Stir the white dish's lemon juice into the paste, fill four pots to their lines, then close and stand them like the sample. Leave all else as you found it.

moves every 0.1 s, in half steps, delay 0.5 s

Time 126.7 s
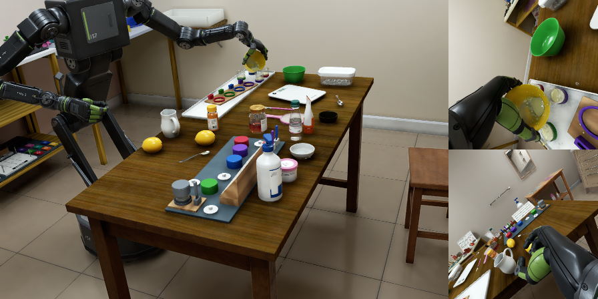C527 R380653652588526540541500409009t518530606i518565608m506543574r490540566l479539560e257625676 L526667819481590538410500456096t516514622i522389622m504393625r488399621l472396602e443633818

hold
hold
hold
hold
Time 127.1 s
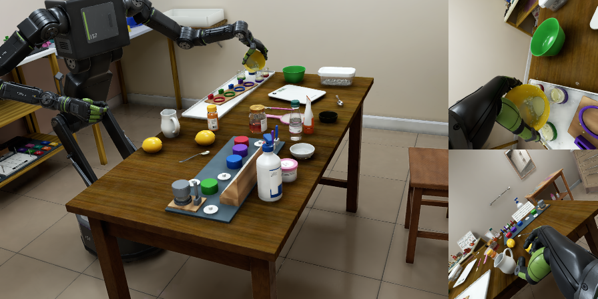C527 R380653652588526540541500409009t518530606i518565608m506543574r490540566l479539560e257625676 L526667819481590539410500456096t516514622i522389622m504393625r488399621l472396602e443633819

hold
hold
hold
hold
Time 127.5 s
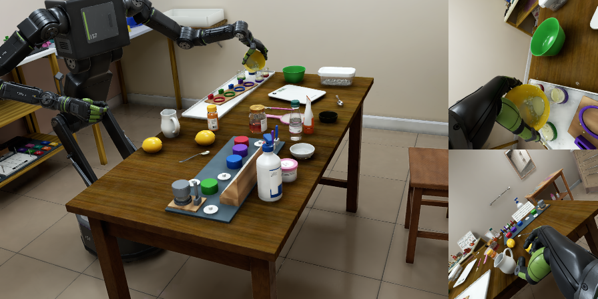C527 R380653652588526540541500409009t518530606i518565608m506543574r490540566l479539560e257625676 L526667819481590539410500456096t516514622i522389622m504393625r488399621l472396602e443633819

hold
hold
hold
hold
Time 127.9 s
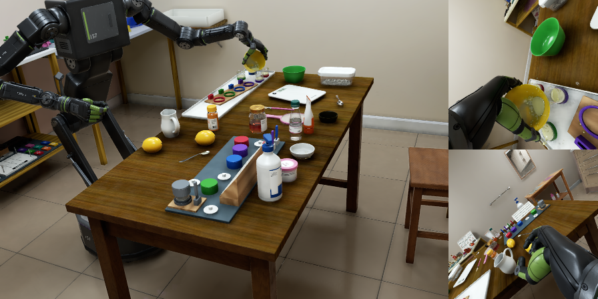C527 R380653652588526540541500409009t518530606i518565608m506543574r490540566l479539560e257625676 L526667819481590539410500456096t516514622i522389622m504393625r488399621l472396602e443633819

hold
hold
hold
hold
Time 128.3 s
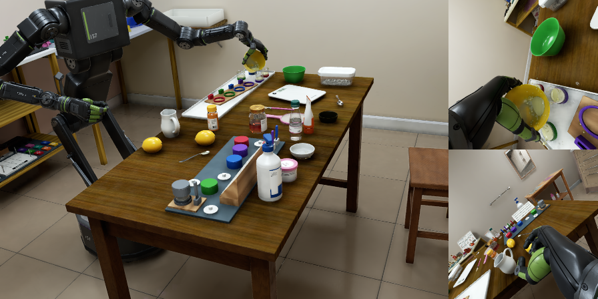C527 R380653652588526540541500409009t518530606i518565608m506543574r490540566l479539560e257625676 L526667819481590539410500456096t516514622i522389622m504393625r488399621l472396602e443633819

hold
hold
hold
hold
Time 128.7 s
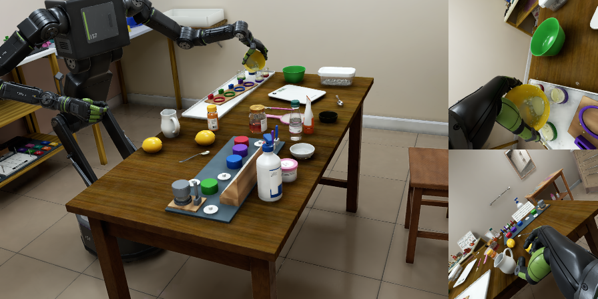C527 R380653652588526540541500409009t518530606i518565608m506543574r490540566l479539560e257625676 L526667819481590539410500456096t516514622i522389622m504393625r488399621l472396602e443633819

hold
hold
hold
hold
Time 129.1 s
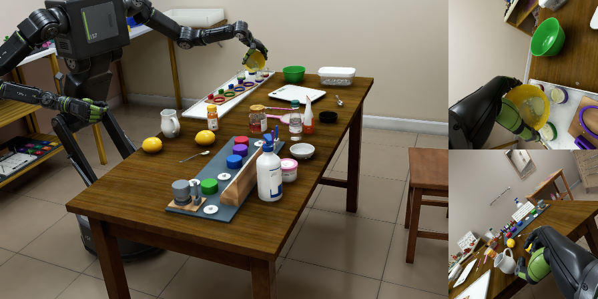C527 R380653652588526540541500409009t518530606i518565608m506543574r490540566l479539560e257625676 L526667819481590539410500456096t516514622i522389622m504393625r488399621l472396602e443633819

hold
hold
hold
hold
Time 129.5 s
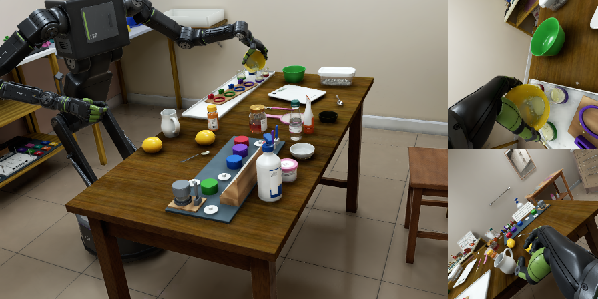C527 R380653652588526540541500409009t518530606i518565608m506543574r490540566l479539560e257625676 L526667819481590539410500456096t516514622i522389622m504393625r488399621l472396602e443633819

hold
hold
hold
hold
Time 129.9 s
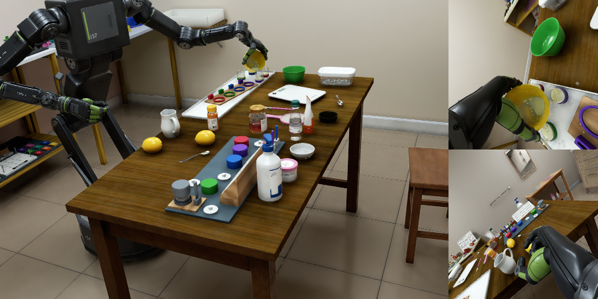C527 R380653652588526540541500409009t518530606i518565608m506543574r490540566l479539560e257625676 L526667819481590539410500456096t516514622i522389622m504393625r488399621l472396602e443633819

hold
hold
hold
hold
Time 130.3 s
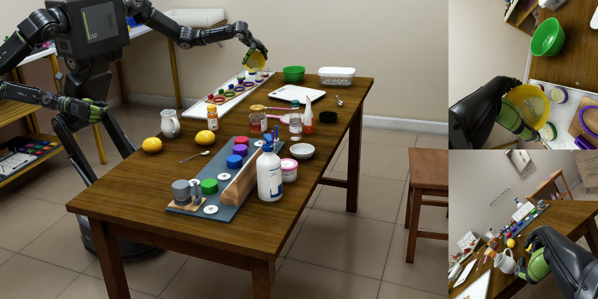C527 R380653652588526540541500409009t518530606i518565608m506543574r490540566l479539560e257625676 L526667819481590539410500456096t516514622i522389622m504393625r488399621l472396602e443633819

hold
L500490500498500499500
L500482500
L497464501497500498500
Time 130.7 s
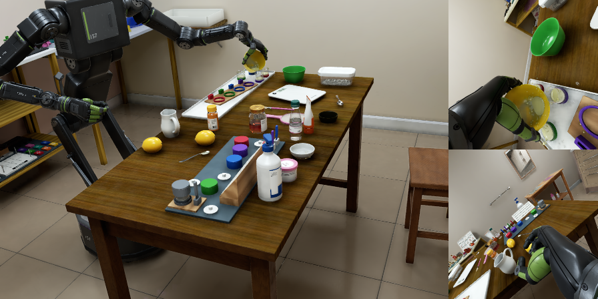C527 R380653652588526540541500409009t518530606i518565608m506543574r490540566l479539560e257625676 L526667819481590539410500456096t516514622i522389622m504393625r488399621l472396602e443633819

L497446501
L499422502497500498500
L497404501
L498392499
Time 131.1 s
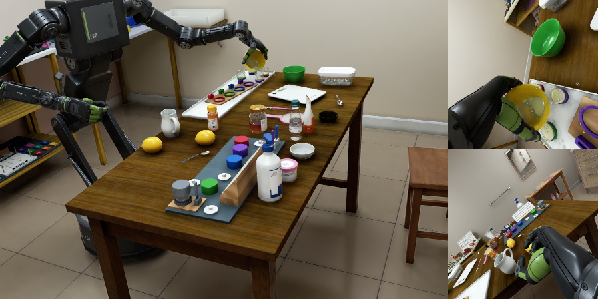C527 R380653652588526540541500409009t518530606i518565608m506543574r490540566l479539560e257625676 L526666819481591538410500456096t516514622i522389622m504393625r488399621l472396602e443633819

L498394499
L500412500
L500438500
L498468499
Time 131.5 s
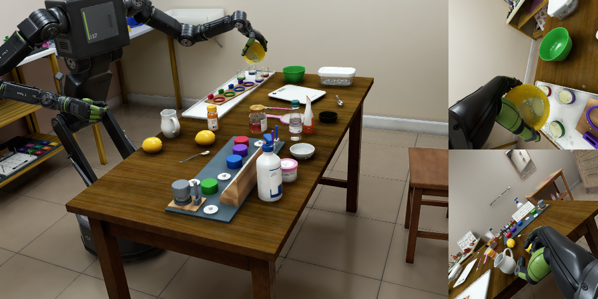C527 R380653652588526540541500409009t518530606i518565608m506543574r490540566l479539560e257625676 L526653819483592536410500456096t516514622i522389622m504393625r488399621l472396602e444630820

hold
hold
hold
hold
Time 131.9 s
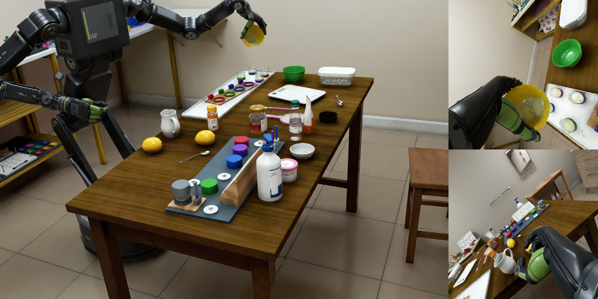C527 R380653652588526540541500409009t518530606i518565608m506543574r490540566l479539560e257625676 L526634819483592536410500456096t516514622i522389622m504393625r488399621l472396602e450622821

hold
hold
B503499496
B510497487
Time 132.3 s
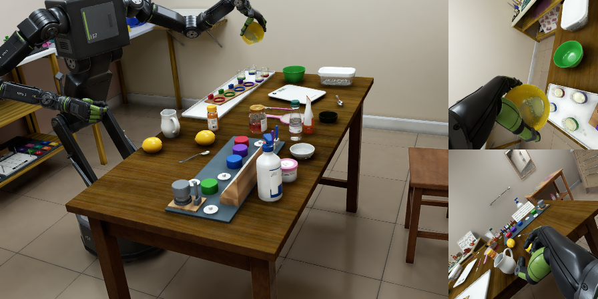C527 R380653652588526540541500409009t518530606i518565608m506543574r490540566l479539560e257625676 L526631819483592536410500456096t516514622i522389622m504393625r488399621l472396602e451621820

B519494476
B528491465
B536487454
B543484444
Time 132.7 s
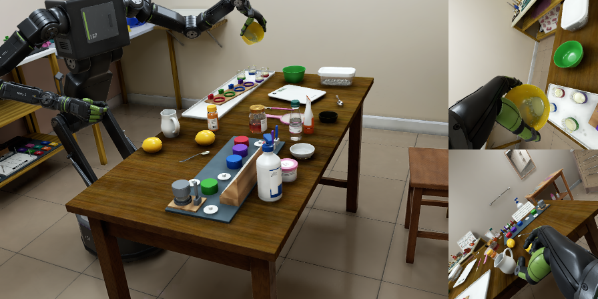C527 R380653652588526540541500409009t518530606i518565608m506543574r490540566l479539560e257625676 L526631819483592536410500456096t516514622i522389622m504393625r488399621l472396602e451621820

B549482437
B554480431
B558478426
B560477422
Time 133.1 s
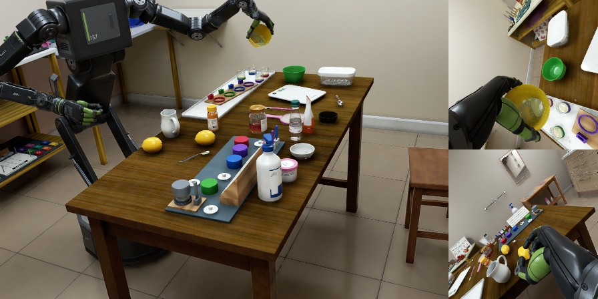C527 R376652644590526534535499406009t518530606i518565608m506543574r490540566l479539560e256625675 L533631802485592536408500462096t516514622i522389622m504393625r488399621l472396602e459621807

B560476421
B560476421
B559477424
B556479428
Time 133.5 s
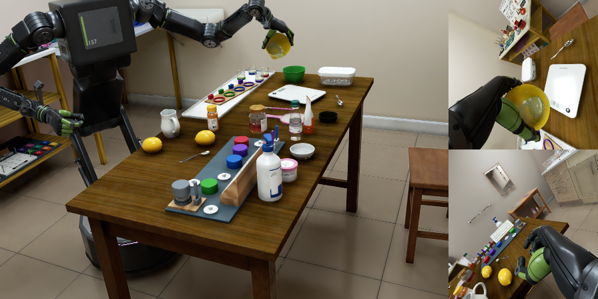C527 R364653617595527514515500401009t518530606i518565608m506543574r490540566l479539560e253625674 L550631737493592539402500482096t516514622i522389622m504393625r488399621l472396602e476621766

B552481433
B546483440
B539486449
B531489459
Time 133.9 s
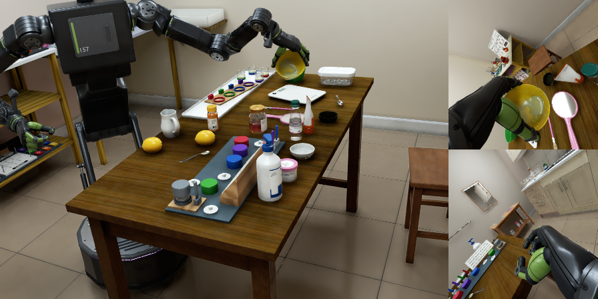C527 R343653590596527491491500400009t518530606i518565608m506543574r490540566l479539560e248625672 L552632664502592540400500506096t516514622i522389622m504393625r488399621l472396602e487621709

B523492470
B515495481
hold
hold
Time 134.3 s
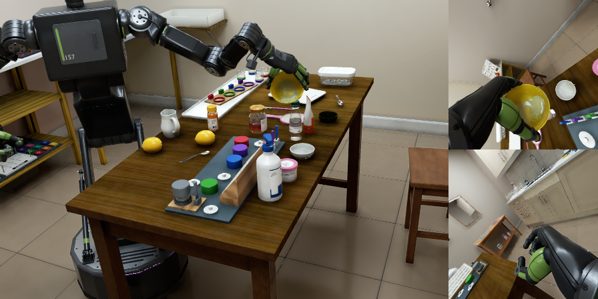C527 R321653573593527473472500404009t518530606i518565608m506543574r490540566l479539560e244625672 L541632605510592539403500525096t516514622i522389622m504393625r488399621l472396602e486621660

hold
hold
hold
hold
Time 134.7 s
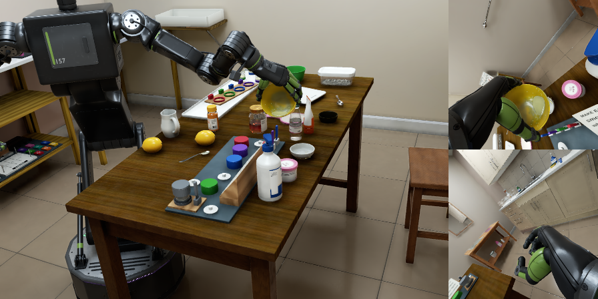C527 R311653568590526466464500407009t518530606i518565608m506543574r490540566l479539560e242625673 L532631581513592538406500533096t516514622i522389622m504393625r488399621l472396602e481621637

hold
hold
hold
hold
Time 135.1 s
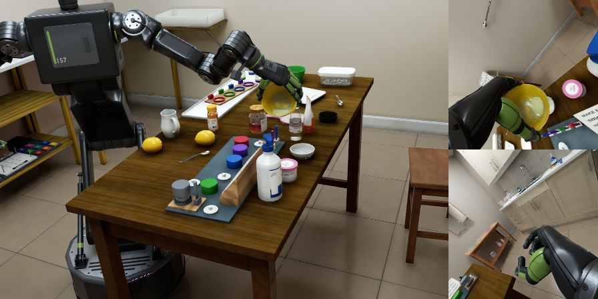C527 R312653569590526466465500406009t518530606i518565608m506543574r490540566l479539560e242625672 L533631583513592538405500532096t516514622i522389622m504393625r488399621l472396602e481621637

hold
hold
hold
hold
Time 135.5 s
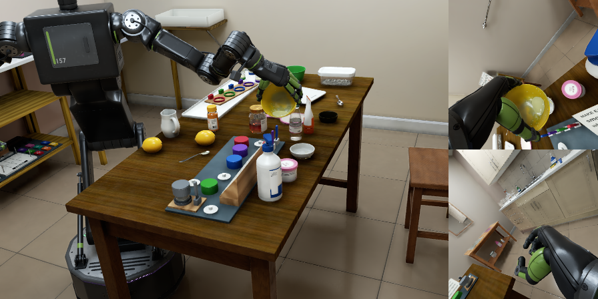C527 R311653568590526466465500407009t518530606i518565608m506543574r490540566l479539560e242625672 L533632582513592538405500533096t516514622i522389622m504393625r488399621l472396602e481621636

hold
hold
hold
hold
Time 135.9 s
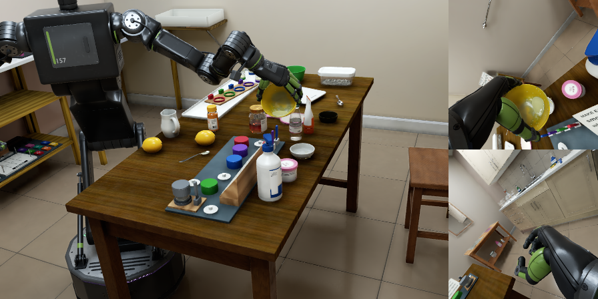C527 R312653568590526466465500406009t518530606i518565608m506543574r490540566l479539560e242625672 L533631582513592538405500533096t516514622i522389622m504393625r488399621l472396602e481621636

hold
hold
hold
hold
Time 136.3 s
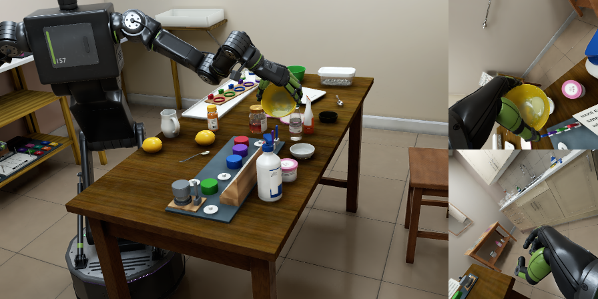C527 R312653568590526466465500406009t518530606i518565608m506543574r490540566l479539560e242625672 L533631582513592538405500533096t516514622i522389622m504393625r488399621l472396602e481621636

hold
hold
hold
hold
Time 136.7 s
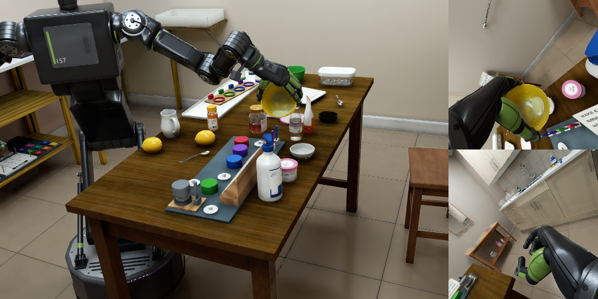C527 R312653568590526466465500406009t518530606i518565608m506543574r490540566l479539560e242625672 L533631582513592538405500533096t516514622i522389622m504393625r488399621l472396602e481621636

hold
hold
hold
hold
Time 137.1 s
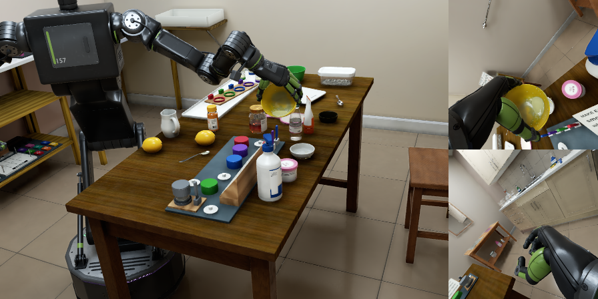C527 R312653568590526466465500406009t518530606i518565608m506543574r490540566l479539560e242625672 L533631582513592538405500533096t516514622i522389622m504393625r488399621l472396602e481621636

hold
hold
hold
hold
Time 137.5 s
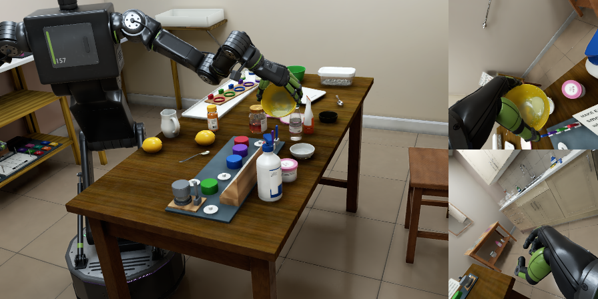C527 R312653568590526466465500406009t518530606i518565608m506543574r490540566l479539560e242625672 L533631582513592538405500533096t516514622i522389622m504393625r488399621l472396602e481621636

L478500499497504501500
L455502497494508503500
L428506493490512506500
L407508490487516506500
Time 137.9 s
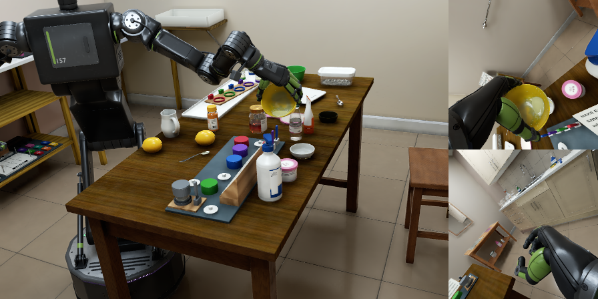C527 R312653568590526466465500406009t518530606i518565608m506543574r490540566l479539560e242625672 L533631582513592538405500533096t516514622i522389622m504393625r488399621l472396602e481621636

L393512489486520508500
L386516489485522510500
L386522489482524511500
L386528489481524512500
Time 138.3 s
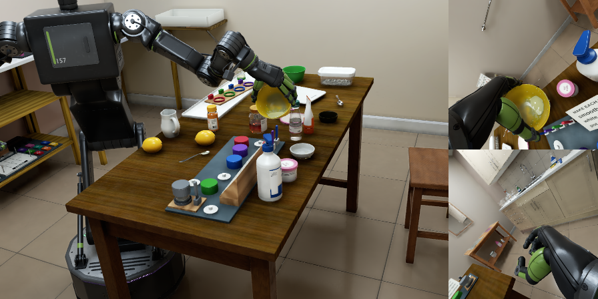C527 R312653568590526466465500406009t518530606i518565608m506543574r490540566l479539560e242625672 L527632582513593534407500536096t516514622i522389622m504393625r488399621l472396602e480623638

L386534489482526515500
L387536488483528518500
L389536489484528520500e449544524
L391536488484530523500e450540526
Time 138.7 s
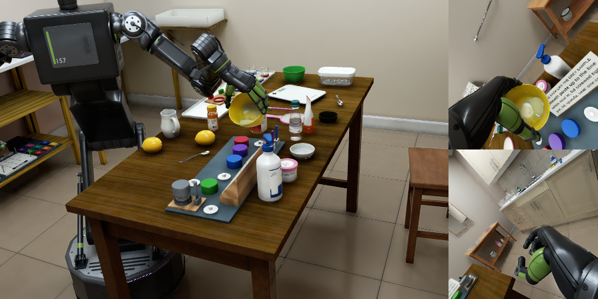C527 R311653568590526466465500406009t518530606i518565608m506543574r490540566l479539560e242625672 L504636579512597521413500550096t516514622i522389622m504393625r488399621l472396602e474633641

L393536489484532523500e447540527
L391538488483532525500
L392538486485532526500
L392538486485532526500
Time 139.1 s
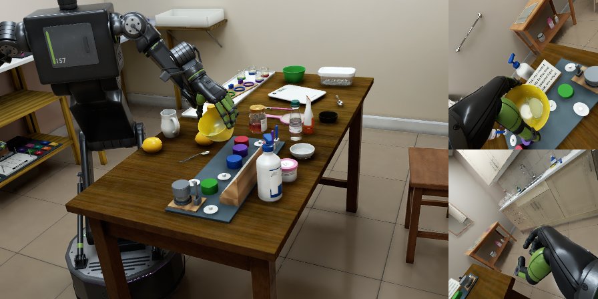C527 R311653568590526466465500406009t518530606i518565608m506543574r490540566l479539560e242625672 L479644575504600506425499567096t516514622i522389622m504393625r488399621l472396602e463644645

L394540487485532526500
L400542489485532526500
L414552489487530527500
L428560493490528525500
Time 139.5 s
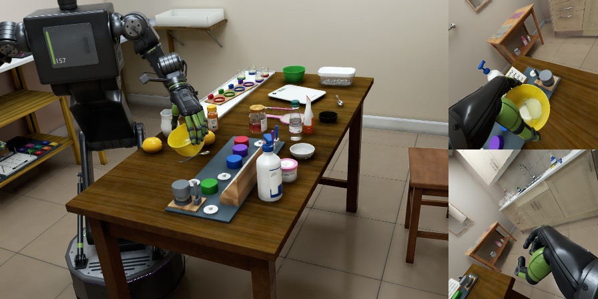C527 R311653568590526466465500406009t518530606i518565608m506543574r490540566l479539560e242625672 L458651573489599496441497581096t516514622i522389622m504393625r488399621l472396602e452653651

L454564496492522518500
L476562498495514513500
L491548499498508508500
L498530499
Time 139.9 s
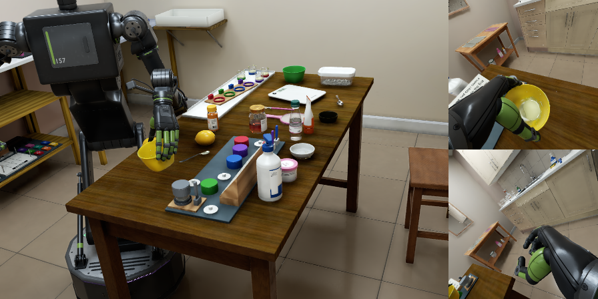C527 R311653568590526466465500407009t518530606i518565608m506543574r490540566l479539560e242625672 L435659569470595490463497593096t516514622i522389622m504393625r488399621l472396602e440658658

L501516498
hold
L502500501
hold
